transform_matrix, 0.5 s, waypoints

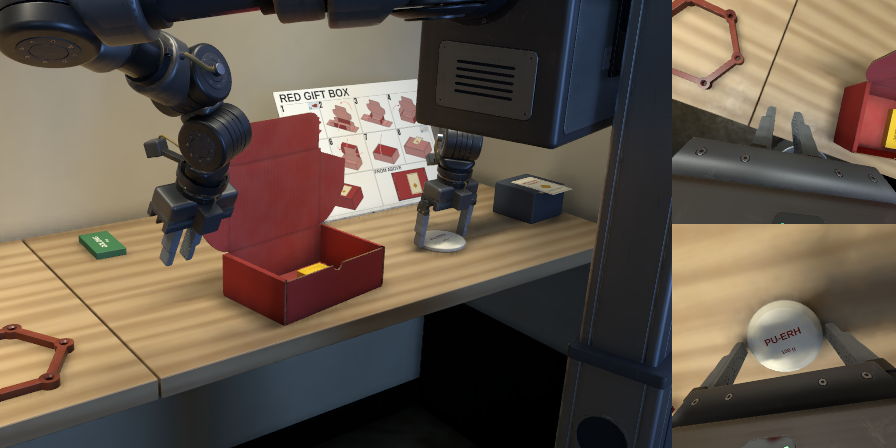R 420 -407 23, 15 -4 -99, -25 -97 0, 110. L 468 248 157, 44 -4 -90, -10 -100 0, 23. Base. Camera -368 955 590, 58 -74 -33, -78 -62 4
right matrix: 0.957 -0.246 0.154 0.420 -0.242 -0.969 -0.041 -0.407 0.159 0.002 -0.987 0.023; gripper: 0.110
left matrix: 0.894 -0.095 0.438 0.468 -0.085 -0.995 -0.043 0.248 0.441 0.001 -0.898 0.157; gripper: 0.023
base: 0.000 0.000 0.000

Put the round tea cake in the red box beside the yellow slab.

right matrix: 0.957 -0.245 0.155 0.420 -0.242 -0.970 -0.041 -0.407 0.160 0.001 -0.987 0.015
